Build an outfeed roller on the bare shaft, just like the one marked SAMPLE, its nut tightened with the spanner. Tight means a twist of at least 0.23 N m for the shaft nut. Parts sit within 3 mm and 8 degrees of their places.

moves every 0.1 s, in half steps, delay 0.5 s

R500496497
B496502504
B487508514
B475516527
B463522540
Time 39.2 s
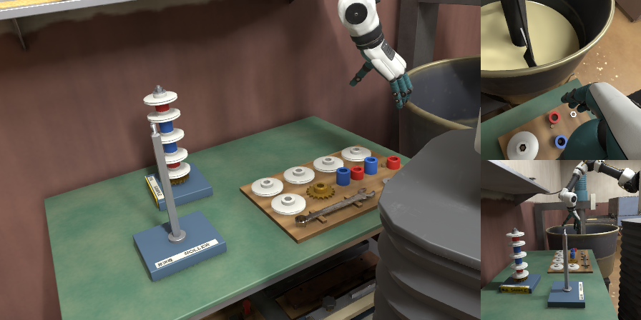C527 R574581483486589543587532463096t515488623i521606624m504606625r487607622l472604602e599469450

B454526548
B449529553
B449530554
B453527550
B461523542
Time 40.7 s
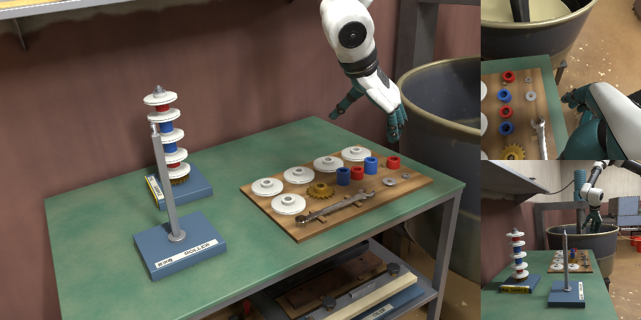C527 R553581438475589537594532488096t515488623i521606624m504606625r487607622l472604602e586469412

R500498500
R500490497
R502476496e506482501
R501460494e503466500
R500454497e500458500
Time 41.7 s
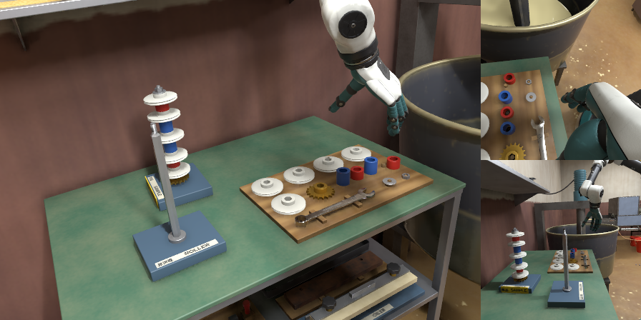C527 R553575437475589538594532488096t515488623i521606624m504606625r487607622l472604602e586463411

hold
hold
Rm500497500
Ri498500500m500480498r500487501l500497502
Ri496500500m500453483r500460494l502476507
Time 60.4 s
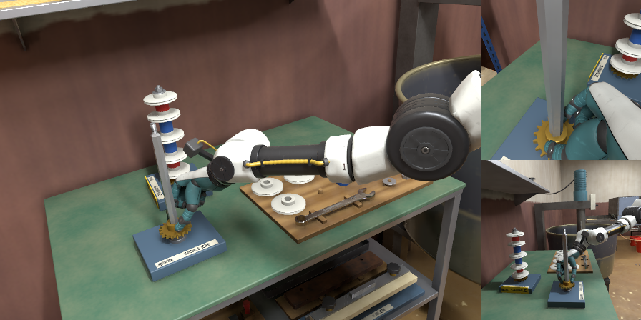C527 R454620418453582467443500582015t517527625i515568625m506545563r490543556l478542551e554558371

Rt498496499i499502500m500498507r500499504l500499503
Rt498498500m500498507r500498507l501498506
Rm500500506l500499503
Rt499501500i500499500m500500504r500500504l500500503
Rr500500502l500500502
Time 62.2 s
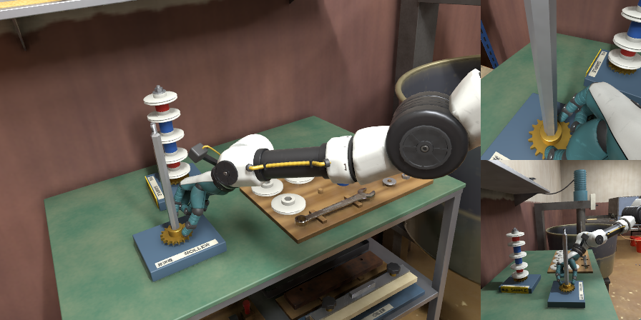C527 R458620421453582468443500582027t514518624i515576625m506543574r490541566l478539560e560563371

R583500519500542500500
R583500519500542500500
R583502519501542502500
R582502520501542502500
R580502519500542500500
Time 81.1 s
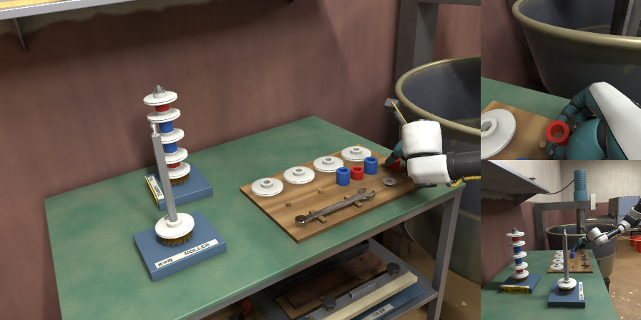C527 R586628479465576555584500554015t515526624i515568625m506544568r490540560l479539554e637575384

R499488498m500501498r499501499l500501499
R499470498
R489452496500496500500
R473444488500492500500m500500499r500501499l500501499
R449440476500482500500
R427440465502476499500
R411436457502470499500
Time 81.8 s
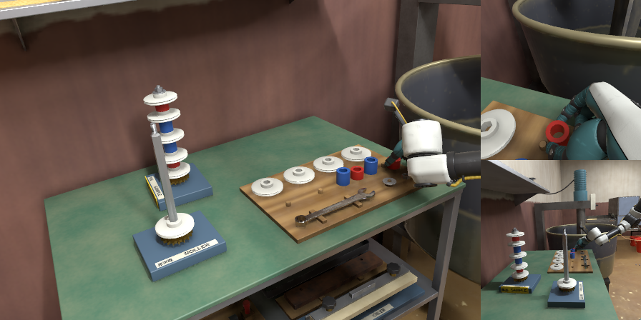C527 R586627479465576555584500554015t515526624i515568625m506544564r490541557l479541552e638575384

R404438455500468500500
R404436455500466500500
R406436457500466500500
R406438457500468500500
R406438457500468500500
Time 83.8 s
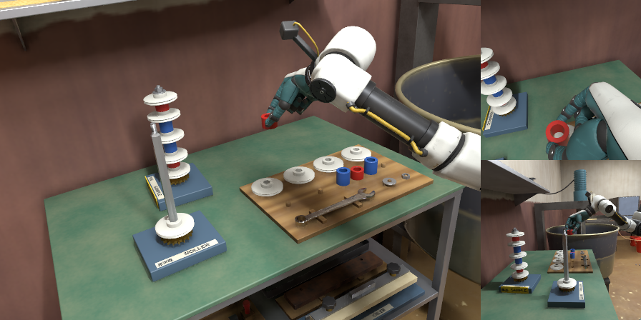C527 R502574440436577501501500600015t515526624i515568625m507545563r490542556l478542551e587579372

R394460451500464500500
R398462453498464501500
R402462455498466501500
R419468461501472502500
R441474470501480502500
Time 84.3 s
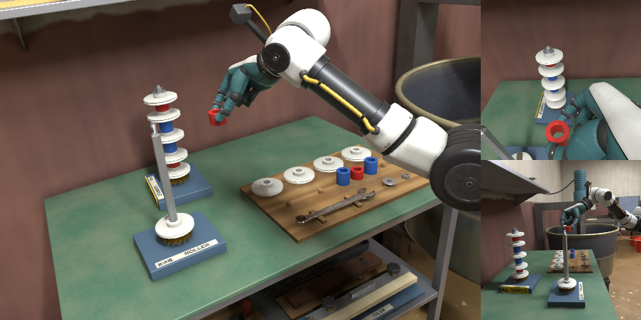C527 R477564428438577482471500596015t515526624i515568625m507545563r490542556l478542551e567570369

R468484482500488500500
R485492491
hold
hold
hold
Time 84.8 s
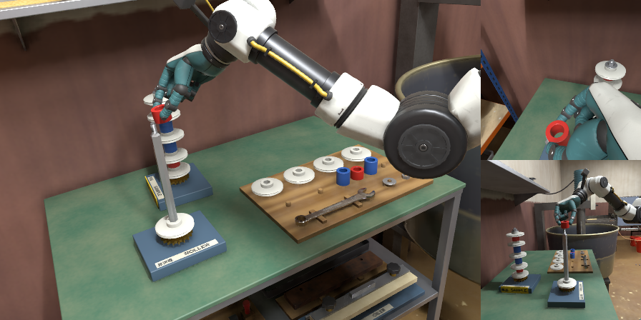C527 R455557418445577467448500585015t515526624i515568625m507545563r490542556l478542551e553556370

hold
hold
R505496496
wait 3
R500500497498500504500
R499506498496500508500
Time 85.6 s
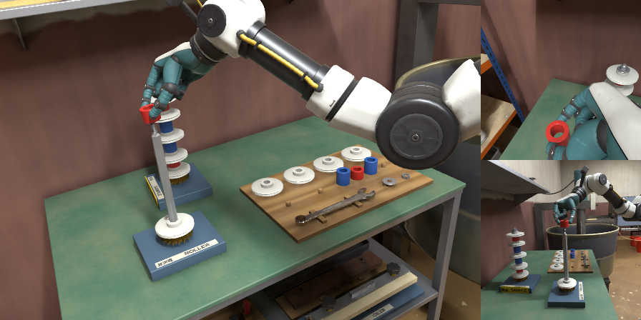C527 R453557418446577465446500584015t515526624i515568625m507545563r490542556l478542551e552555370

R498512501497500510500
R498518501498500507500
R500524500498500504500
R500528497
R502530496
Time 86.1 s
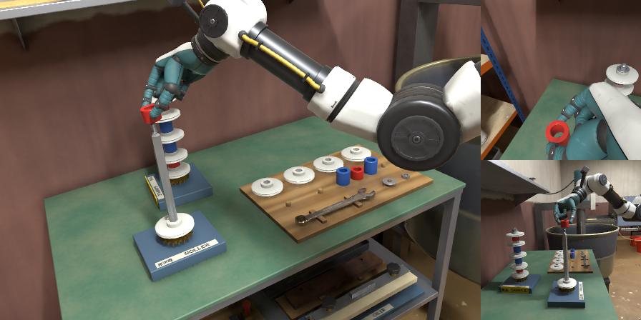C527 R454557417444575464446500584015t515526624i515568625m507545563r490542556l478542551e553556370

R502534496
R502536496
R500542497
R500560497
R500582497
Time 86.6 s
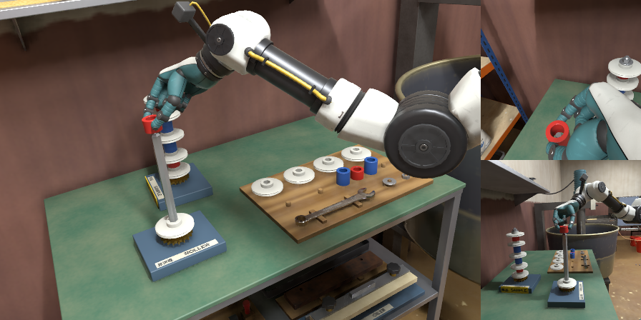C527 R453564418442572463446499584015t515526624i515568625m507545563r490542556l478542551e555559370

R500600497
R500608497
R502610499501500502500
R500608497
R502594499
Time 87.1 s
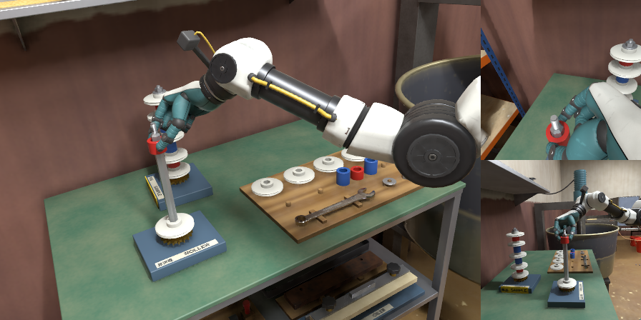C527 R453577418442572463446500584015t515526624i515568625m507545563r490542556l478542551e558562369

R500576497
R502554499
R500534497t501512497i502488497
R500518497t501504499i501496499
R500506497t500499500i500501500
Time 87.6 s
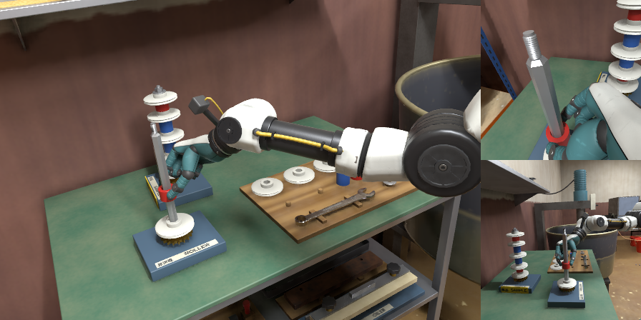C527 R453603418442572463446499584015t515526624i515567625m507545563r490542556l478542551e561565369

Rt500497500i500503500
Rt500495500i500505500
Rt500495500i500506500m500499505r500500503l500499504
Ri500504500m500499506r500499504l500499503
Rm500501507r500498507l501498506
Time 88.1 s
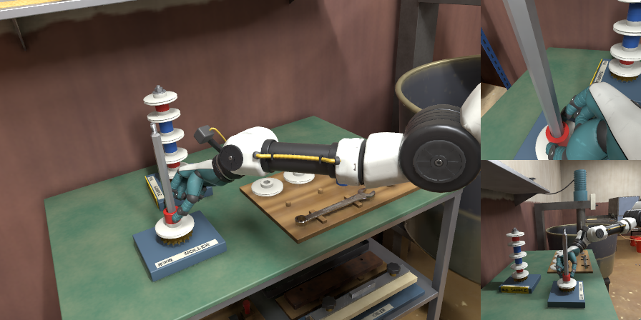C527 R453612418441572463446499584016t515525624i515568625m507545563r490542556l478542551e560564370

Rm500500506l500499503
Rm500500505r500500504l500500503
Rm500499504r500500502l500500502
Rr500500502
hold
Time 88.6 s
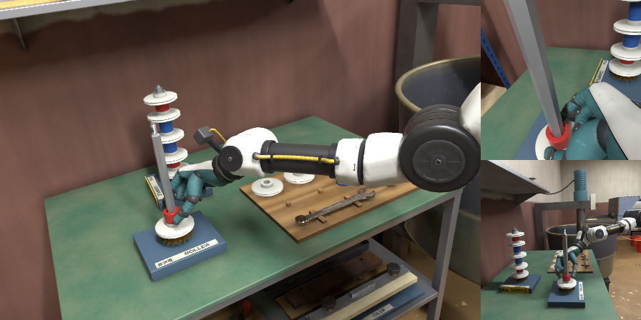C527 R453612418441572463446499584025t515519624i515575625m507544568r490541560l478540554e560564370

Rr500500501l500500501
R510492503r500500501
R525484513
R545478526t500488500i500512500
R558474536502504499500t500476500i500524500l501499501
R570478547502510496500t500476500
R579484560504518492500t500483500i500515499
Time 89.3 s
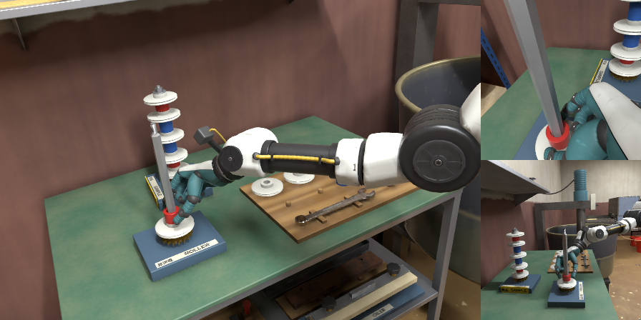C527 R453612418441572463446499584025t515519624i515575625m507543574r490540565l478540559e560564370

R585498571504524489500
R590508577505528486500
R590518577506528485500
R591520579506530485500
R590520577506530485500
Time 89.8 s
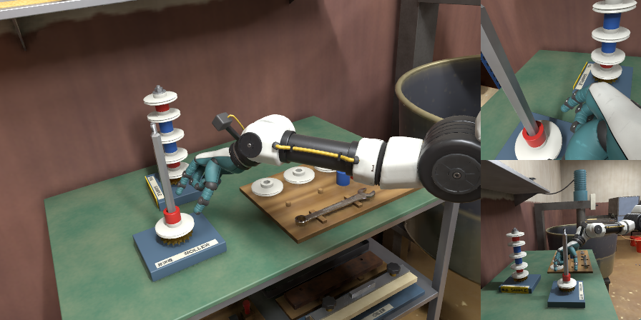C527 R465608427441574467450499586059t515496624i515597626m507543574r490540566l479539560e571571372

R590520577505530486500
R588520574503528485500
R584522572502528486500
R569516560501524489500
R553512545501518492500
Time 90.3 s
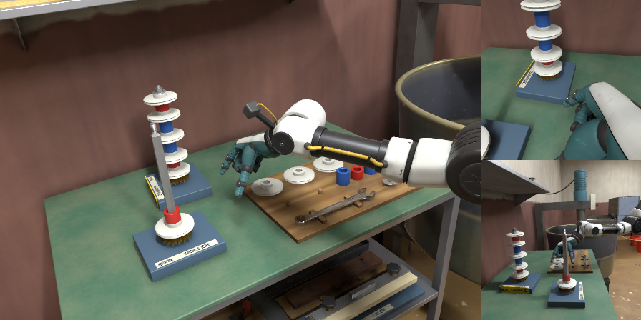C527 R485611444444580481468500595065t515492624i515601625m507543574r490540566l479539560e581575377

R531504524501510494500
R515500509
hold
hold
hold
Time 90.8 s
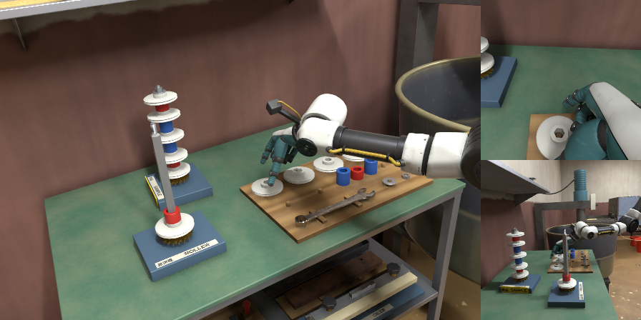C527 R507618464451587496493500600065t515492624i515601625m507543574r490540566l479539560e591575384

R495508496
R488520497
R482534496
R479538496
R481536495
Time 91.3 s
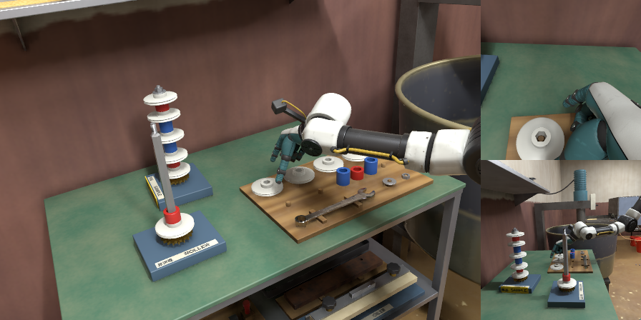C527 R510618466452588498496500600065t515492624i515601625m507543574r490540566l479539560e591575385

R484530495
R488520497
R493512498
hold
R500500497
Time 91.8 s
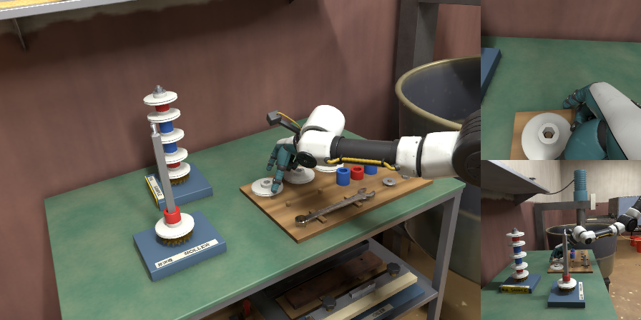C527 R506627466452588498495500600065t515492624i515601625m507543574r490540566l479539560e585573384

hold
Rt500501500
hold
R500496497
R500494497
R500492497t500513500i500487500
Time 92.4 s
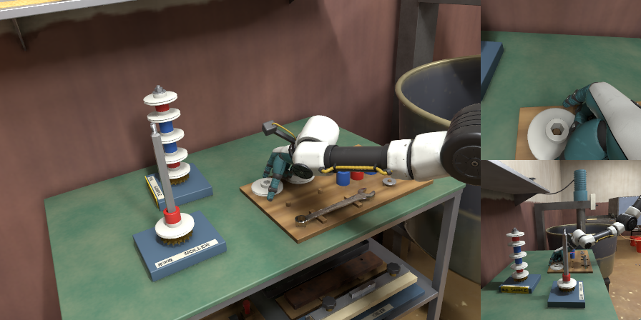C527 R504630466452588498495500600066t515492624i515601625m507543574r490540566l479539560e582571384

Rt500513500
Rt500512500i500488500
Rt500501500i500500501
Rt500507501i501493501m500500499r500500499l500500499
Rt500514501i501486501m500500497r500500497l500500497
Rt501518501i501481500l501500497
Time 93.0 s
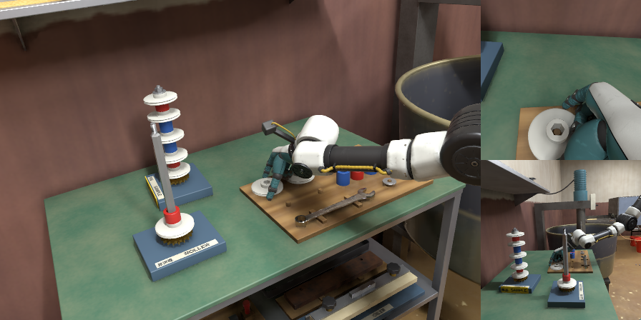C527 R504629466452588498495500600053t515500624i515591625m507543574r490540566l479539560e582572384

Rt501518501i501483500m500500497r500500497
Rt501519500i501482499m500500497r500500497l501501497
Rm500500497
Ri501483500m500500497r500500497
Rm500500497r500500497l500500498
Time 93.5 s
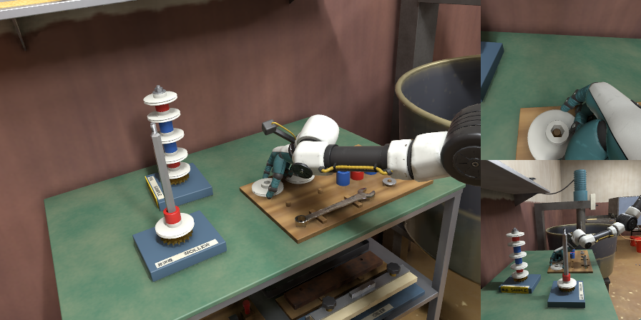C527 R504629466452588498496500600051t515501624i515590626m507544572r490540564l479539557e582572384

hold
Rm500500497r500501497l500500498
hold
R500494497
R500478497i501482500m500501498r499501499l500501499
R499458496
R493438491502496499500
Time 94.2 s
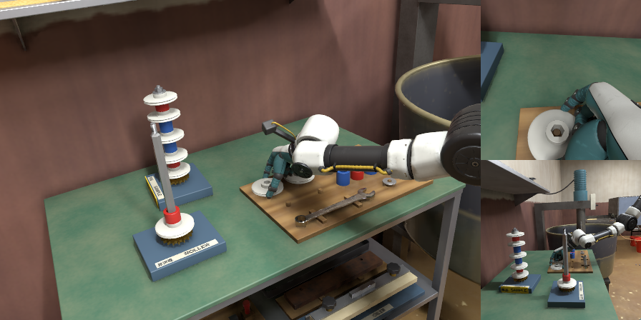C527 R504629466452588498496500600051t515502624i515590626m507544566r491540558l479540553e582572384

R484428479502492499500r500501499l500501499
R469414466500488500500
R457404455500484500500
R449396451500482500500
R449396451500480500500
R449396451498480501500
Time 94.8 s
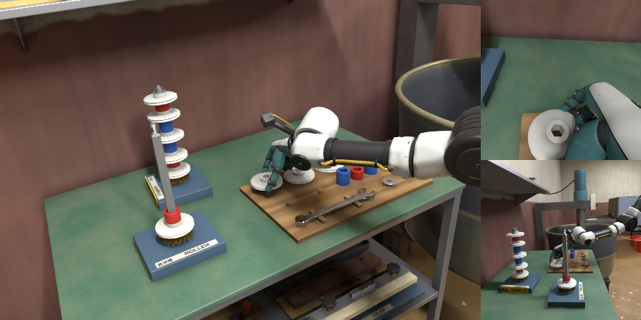C527 R503622465453588498494500600051t515502624i515590626m507545563r490542557l479541551e584573384

R451396450500480500500
R450394448500480500500
R451396450500480500500
R451396450500480500500
R449396451500480500500
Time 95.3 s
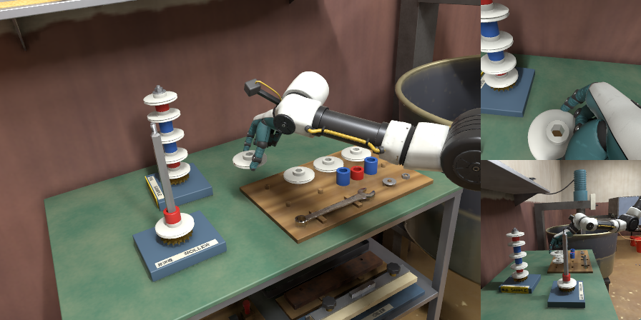C527 R492600455453588491481499598051t515502624i515590626m507545563r490542556l478542551e579571382

R446400446500480500500
R442406441500478500500
R433422433500474500500
R426440428500472500500
R424466425500472500500
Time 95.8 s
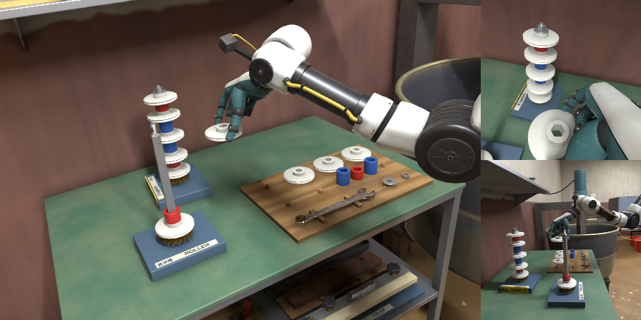C527 R481578444455588485467499594051t515502624i515590626m507545563r490542556l478542551e569566380

R428486427498472501500
R443500440498478501500
R461504459500484500500
R481502479
hold
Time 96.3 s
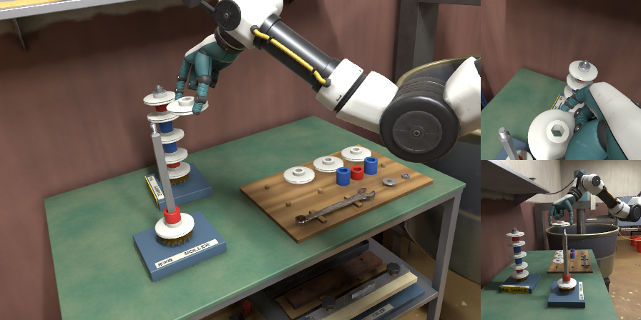C527 R464558428460588475447500585051t515502624i515590626m507545563r490542556l478542551e552552375

hold
R500508497500502500500
R499520498500504500500
R499532498
R500534497
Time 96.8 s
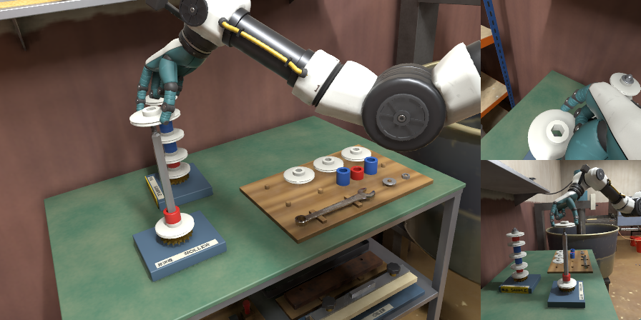C527 R454558418464588470435500576051t515502624i515590626m507545563r490542556l478542551e548548372

R502534499
R502534499
R502540499
R502552496502502499500
R502572496
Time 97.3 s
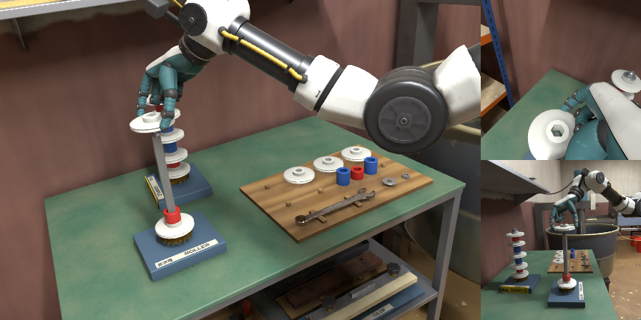C527 R453563418463588470437500578051t515502624i515590626m507545563r490542556l478542551e549550371

R500592497
R502612496
R502612499
R503604498
R502584499
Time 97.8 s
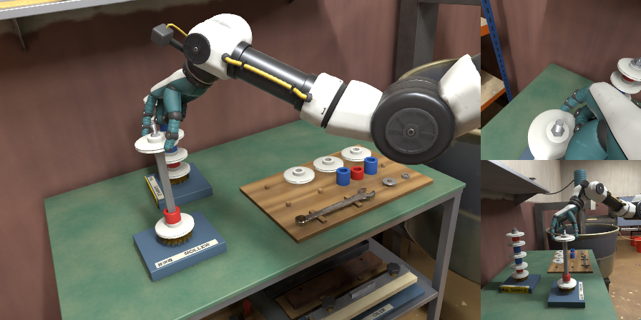C527 R453574418464588471437500578051t515502624i515590626m507545563r490542556l478542551e551554370

R503562498
R502540499t501513500i500486500r500501500
R500518497t500504500i500495500r500501500
R500506497t500499500i500501500r500499500
Rt500497500i501503500r500499500
